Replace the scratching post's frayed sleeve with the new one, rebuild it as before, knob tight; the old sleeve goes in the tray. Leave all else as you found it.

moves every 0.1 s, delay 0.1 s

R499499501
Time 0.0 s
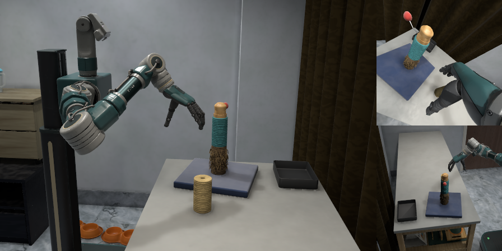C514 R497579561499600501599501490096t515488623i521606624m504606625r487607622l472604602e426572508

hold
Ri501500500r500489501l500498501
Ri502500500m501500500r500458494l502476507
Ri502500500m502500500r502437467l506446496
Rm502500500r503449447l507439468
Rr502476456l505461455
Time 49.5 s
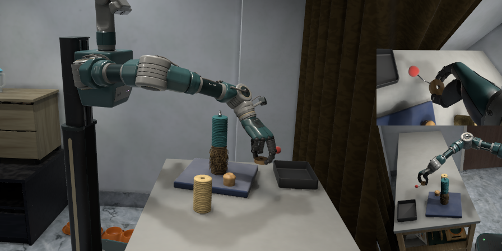C514 R564608550503600501556499417040t515518624i524572625m507574625r490543556l478542551e475535538

R512550487500512499500e517535526
R509548490500510499500
R506539494500506499500
R502530498
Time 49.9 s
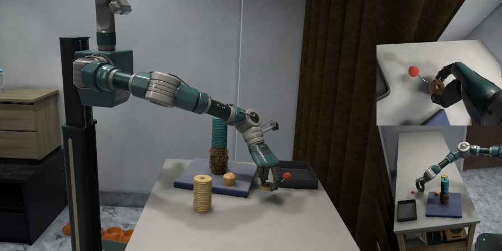C514 R570630543504600500541498409040t515518624i524572625m507574625r490543556l478542551e482552549

R500516500
hold
R499500501499500499500
hold
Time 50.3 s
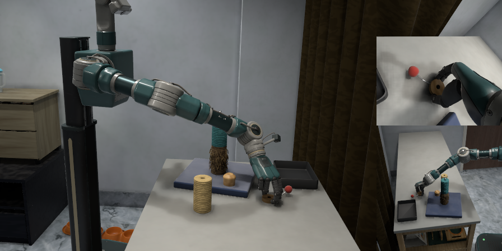C514 R571636543505600500540498408040t515518624i524572625m507574625r490543556l478542551e482555551

hold
R499499501t501512498i499494499m500494499
Rt500502500i500499500m500499500
R499498501t500499500i500501500m500501500
R499496501t500499500i500501500m500502500
R498485501t500498500i500502500m500502500
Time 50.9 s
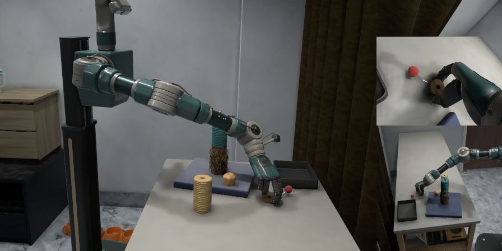C514 R571636543505600500540498408043t515517624i524574626m507575626r490543556l478542551e482555551

R495472501t500498500i500503500m500502500
R484461501500496500500t500493500i500508500m500507500r500499502l500499502e488470474
R471459501500492500500t500489500i500513500m500512500r500499504l500499503e477465462
R460460500501489500500t500485500i500516500m500515500r500497505l501497504
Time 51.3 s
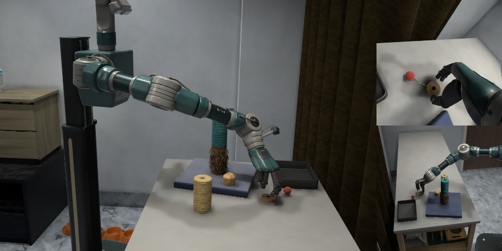C514 R567625543506600500543497410053t515512624i524580626m507580626r490542557l478541552e477544541

R454463501501488500500t500484500i500517500m500517500r500499506l501499505e460469456
R452464504502487499500t500483499i500513500m500517500r500500504e457471460
R453463509503487498500i500508499m500512499r500500504l500500503e456475465
R458462518504487497500i500506499r500500502e458481471
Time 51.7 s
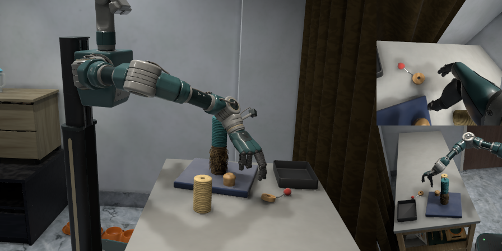C514 R549610544507600502557498418094t515492624i524600626m507602626r490541563l479539557e460532524

R463461525505487496500r500500502l500500502e461483477
R469461533506488495500r500500501
R473462537508489494500
R477463541509490492500
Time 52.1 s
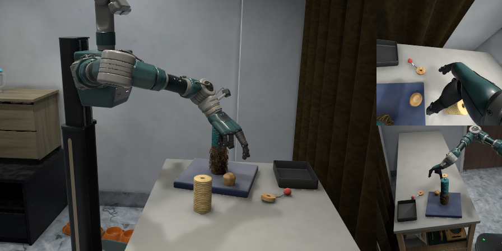C514 R537597552512599509568498427096t515488623i524605625m507605625r490541566l478539559e449527518

R480464543511491491500
R483465545512493490500e485494494
R485467544514494490500e488496496
R488472540513495491500e492496498
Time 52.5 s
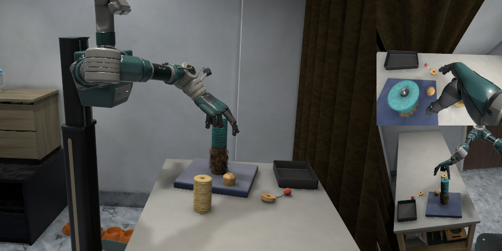C514 R528581571524593527577499436096t515488623i524605625m507605625r490540566l478539559e440524515

R491478532511497493500e495500498
R495487519507498496500
R498495508
hold
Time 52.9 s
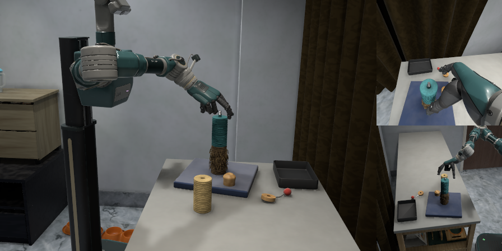C514 R526573582530587540580500439096t515488623i524605625m507605625r490540566l478539559e439524514

hold
R501507506t500510501i500493501m500494500
R504514510t500515501i500487501m500488500
R505518511t500515501i500487500m500487500
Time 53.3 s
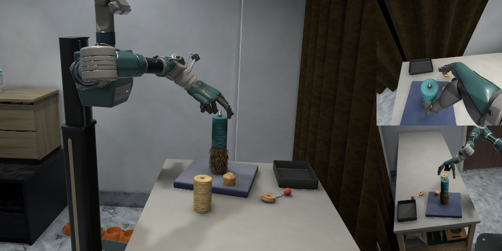C514 R526575583530587540580500440092t515494624i524600626m507602625r490540566l478539559e441525515

R506517509t500512500i500490499m500487500
R505515508t500513500i500489500m500488500
R504514508t500513500i500487500m500488500
R502509506t500505500i500489500m500489500
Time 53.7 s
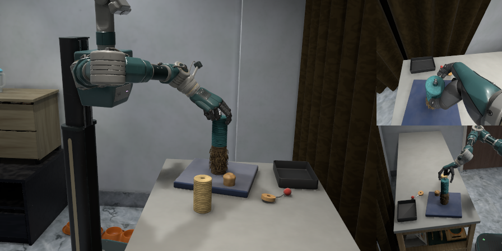C514 R529582587530587540580500440059t515511624i524585625m507585625r490540566l478539559e446528517

Rt500503500i500501500m500495500
Rt501508499i499497499
R498501503500500500500t502527495i498488499m499490498r500500498l501500498
R499500502t504542487i498478496m499481494r500500497
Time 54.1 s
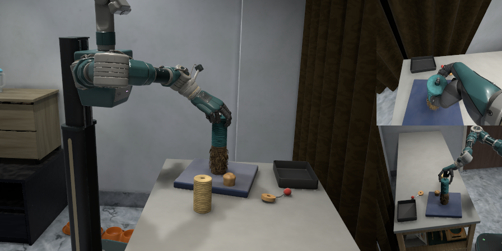C514 R529583587530587540580500440052t515514624i524581625m507581625r490540566l478539559e447529517

Rt504544485i498476495m499478493l501500497
Rt504545483i498473494m500475492r500500497
R499492501m500476493r500500497l501500498e498492501
R499479502t504541486i498475495m500478494l500500498
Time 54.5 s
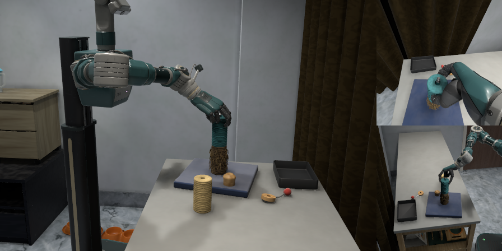C514 R529583587530587540580501439049t514517624i524580625m507580625r490540562l479539556e447528517

R500461502t504536489i498479496m499481495r500500497l500500498
R500449502t504529493i498483498m499484497l500500498
R499443501t503521496i498487499m500488498r500501497l500501498e490475502
R499442501t503515497i499490499m500491498l500501498e490474503
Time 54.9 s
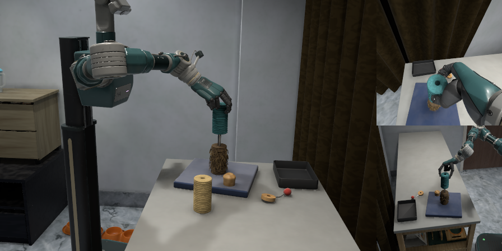C514 R529565587530587540580500439050t514516624i524580626m506581625r490540559l479540553e444519518

R499447501t502512498i499492499m500493499r500501498l500501498e492478504
R499456502e495483504
R499471501t502521497i499488499m500490498r499501499l500501499
R500485501t503534491i498482497m500484496r499502500l500501500
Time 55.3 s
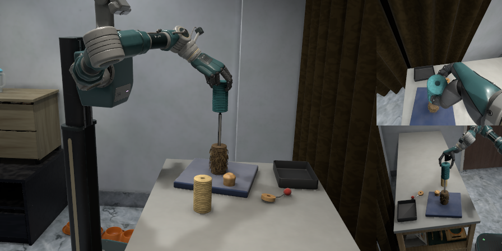C514 R529548587530587540580500440050t515514624i524580626m506580625r490541557l478541551e442512519

R500496501t505546484i498476495m500478493
Rt505545484r500501500
Rt505543485
R499498499t504537489i497479496m499481495r500500499l500500499
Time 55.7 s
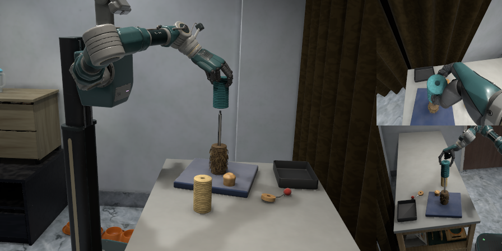C514 R529547587530587540580500440049t514516624i525580626m507580625r490543557l478542552e442511519

R503493488500501500500t504531492i497482497m499484496
R507488473500502500500t503524495i498486498m499488497
R511489459500504500500t502518497i499489499m500491498r500501499
R513496451499504500500t501514498i499491499m500493499
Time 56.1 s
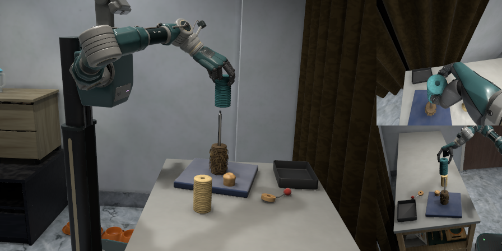C514 R531544580530587539579501438050t515515624i524580626m506580625r490543556l478542551e439512518

R514510450499505500500t501512498i499492499m500494499e484513490
R513523453499505500500t502518497i499490498m500492498e486516490
R510535461499504500500t503528494i499485498m500487497r500499501l501500501e489519491
R508542467499504500500t504540488i498479496m500481494e492521492
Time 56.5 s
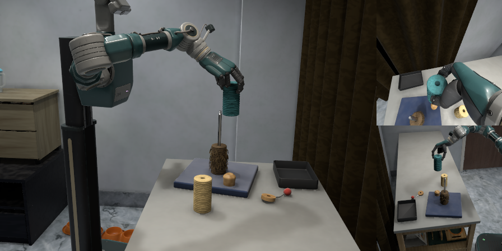C514 R537551558533587537574500433050t515514624i524579625m506579625r490543556l478542551e433519513

R507548473500504500500t505546484i498476495m500478493e494522493
R506550477500504500500t505544485m500479494r500501500e498522495
R505553481500503500500t504542486i497478495m500480494e499520496
R504553483499503499500t504537489i497480496m499483495r500501499l500500499e500519497
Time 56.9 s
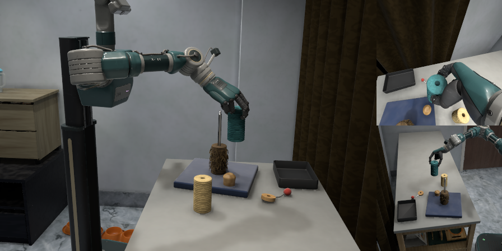C514 R540572548534587535571501430049t515515624i525579625m507579625r490543557l478542551e431527511

R504553483499503500500t503530493i498484498m499486497e502519498
R504553483500504500500t502522496i498487499m500490498e504519499
R504553484500504500500t502517498i499490499m500492499
R504553484t502514498i499491499m500493499
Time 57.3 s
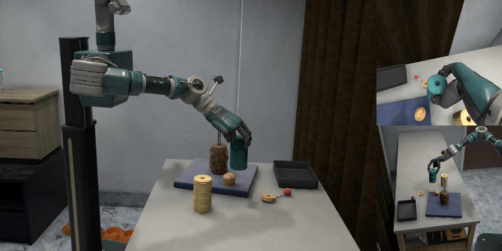C514 R542593541535587533568501426050t515514624i524580626m506579625r490543556l478542551e433535511

R503551487499502500500t502513498i499492499m500494499
R502547490500502500500t502520497i499490499m500492498
R500537495t502529493i498485497m500487496r500499501l500500501e509514503
R500526498t504540488i498479496m500482495
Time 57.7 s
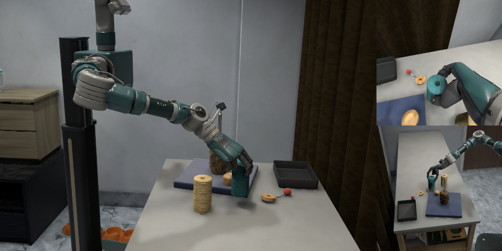C514 R543611536536588532566501425050t515514624i524579626m506579625r490543556l478542551e435542511

R499513501t504541487i498479495m500481494r499500500
Rm500482495
Rt504537489i498480496m500483495
Rt503533492i498482497m500485496l501500499
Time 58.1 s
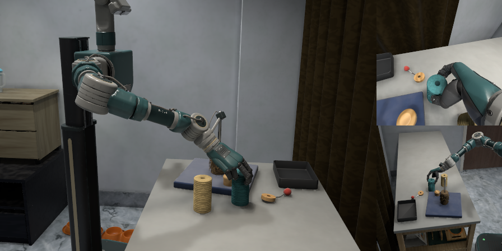C514 R543616536536587532566501425049t515515624i524579625m506579625r489543556l478542551e437544512

Rt502527494i498485498m500488497
Rt501514498i499492499m500494499l501500500
R500498501t500501500i500499500m500499500l500500501
Rt500499500i500501500m500501500
Rt500499500i500502500m500502500
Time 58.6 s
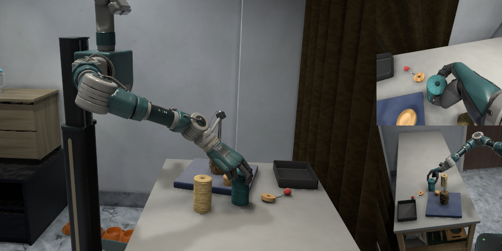C514 R544616536536588532566501425053t514512625i524580626m506580625r489543556l478542551e437544512

R497492499t501499500i500502500m500502500
R492482495t500499500i500503500m500503500
R486473498t501491499i500508500m500508500r500498503l500500501
R481469509t500488500i500512500m500513500r500499503l501498505
